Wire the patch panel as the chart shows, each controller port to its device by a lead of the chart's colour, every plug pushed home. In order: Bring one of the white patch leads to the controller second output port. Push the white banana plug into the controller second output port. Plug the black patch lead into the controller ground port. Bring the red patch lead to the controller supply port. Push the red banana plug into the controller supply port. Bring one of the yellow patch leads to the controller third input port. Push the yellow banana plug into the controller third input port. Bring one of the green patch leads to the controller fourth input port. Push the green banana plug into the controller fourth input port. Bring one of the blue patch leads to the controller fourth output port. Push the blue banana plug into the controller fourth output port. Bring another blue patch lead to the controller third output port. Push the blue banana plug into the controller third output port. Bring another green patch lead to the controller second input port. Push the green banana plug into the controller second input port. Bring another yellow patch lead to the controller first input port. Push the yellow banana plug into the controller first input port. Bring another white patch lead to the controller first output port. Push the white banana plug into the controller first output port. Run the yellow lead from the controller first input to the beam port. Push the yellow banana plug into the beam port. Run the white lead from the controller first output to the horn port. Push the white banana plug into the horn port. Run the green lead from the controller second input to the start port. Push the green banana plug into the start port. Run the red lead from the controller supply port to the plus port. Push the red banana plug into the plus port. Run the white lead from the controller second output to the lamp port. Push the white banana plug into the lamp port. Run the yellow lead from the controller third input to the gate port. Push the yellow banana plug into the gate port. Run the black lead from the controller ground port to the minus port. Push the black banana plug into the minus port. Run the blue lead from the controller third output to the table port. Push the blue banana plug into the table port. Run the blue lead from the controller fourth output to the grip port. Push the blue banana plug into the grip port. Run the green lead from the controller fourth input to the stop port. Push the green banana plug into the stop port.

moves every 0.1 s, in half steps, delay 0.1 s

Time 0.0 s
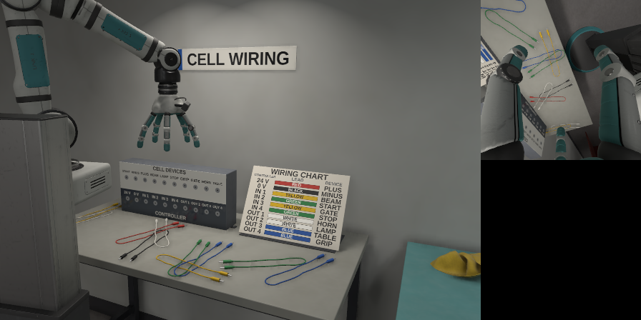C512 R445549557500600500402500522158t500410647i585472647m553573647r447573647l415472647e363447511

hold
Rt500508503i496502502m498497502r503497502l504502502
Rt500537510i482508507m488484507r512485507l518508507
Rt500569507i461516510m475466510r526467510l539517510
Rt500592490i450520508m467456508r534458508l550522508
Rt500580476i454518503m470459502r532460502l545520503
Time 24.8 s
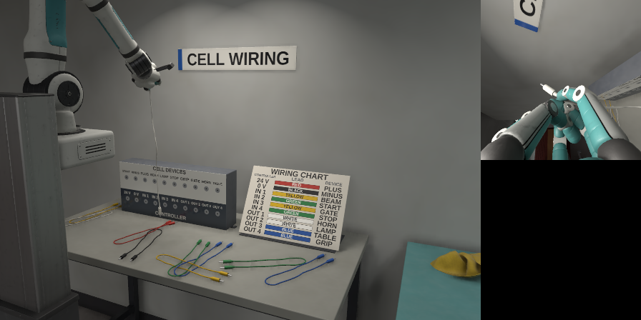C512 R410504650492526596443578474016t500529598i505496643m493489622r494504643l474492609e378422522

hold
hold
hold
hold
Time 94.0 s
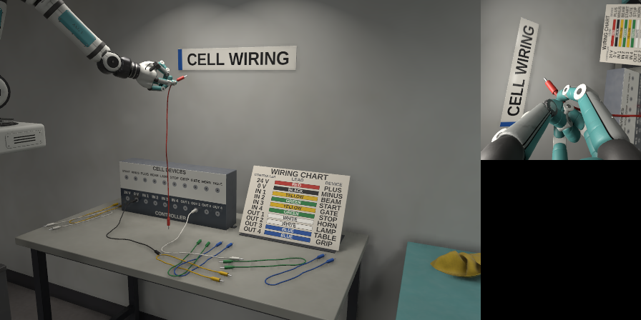C512 R436504638579526555449578536016t500528598i505496641m493489622r494503641l474492609e319423564

hold
hold
hold
hold
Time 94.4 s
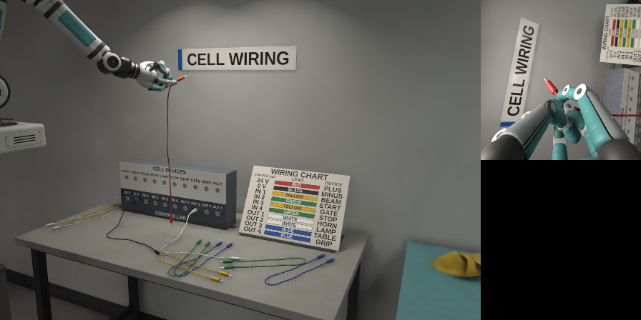C512 R436504638579526555449578536016t500529598i505496641m493489622r494503641l474492609e319423564

hold
hold
hold
hold
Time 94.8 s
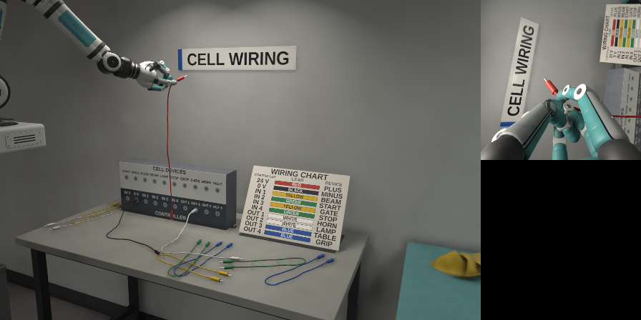C512 R436504638579526555449578536016t500528599i505496641m493489621r494503641l474492609e319423564

R488500489495490506500
R477500478493482511500
R470498471491480513500
R471500473491480511500
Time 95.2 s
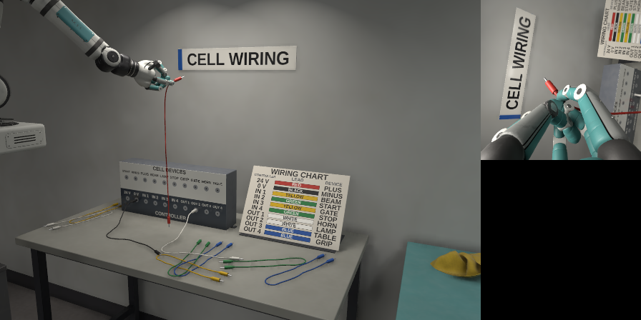C512 R432504635571533562441576527016t500529598i505496641m493489622r494503641l474492609e314422560

R472502475489480512500
R472502477489480512500
R472502477488478510500i489506491
R472502475486478510500
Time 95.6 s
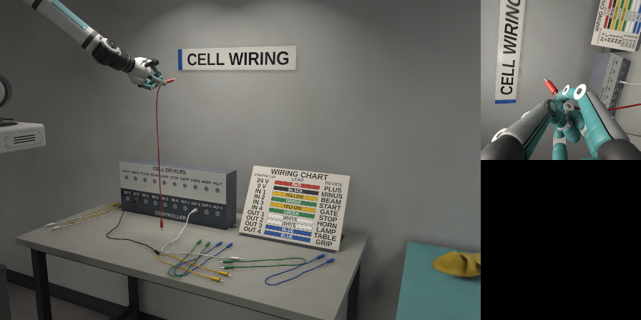C512 R426505631560542568434573514016t500528598i505496641m493489622r494503641l474492609e310422558

R469502474485476511500
R462502470481470512500
R454506466477466515500
R448506461475464514500
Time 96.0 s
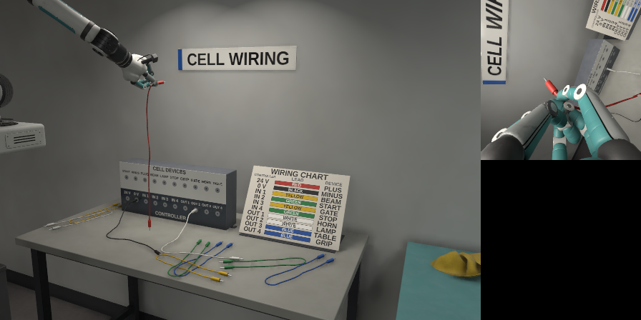C512 R416506624539557572427567487016t500529598i505496641m493489622r494503641l474492609e305422556

R443506457471458513500
R443504457470456511500
R448506461471462509500
R455504468475466506500
